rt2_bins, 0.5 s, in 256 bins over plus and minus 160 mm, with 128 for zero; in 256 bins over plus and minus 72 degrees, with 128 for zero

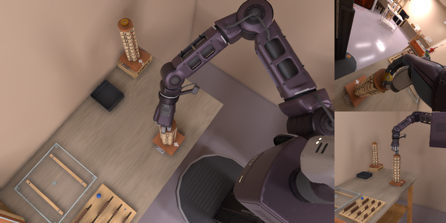R 399 -2 274, 0 0 -100, -40 92 0, 21, tips 13 22 104, 20 55 105, 5 56 105, -8 34 53, -18 33 49. Base. Camera 263 178 1083, 20 -25 -95, -79 -61 0

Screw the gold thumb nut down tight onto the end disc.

0 128 128 128 128 128 114 240 128 129 128 128 126 128 128 126 128 128 128 127 128 128 126 128 128 128
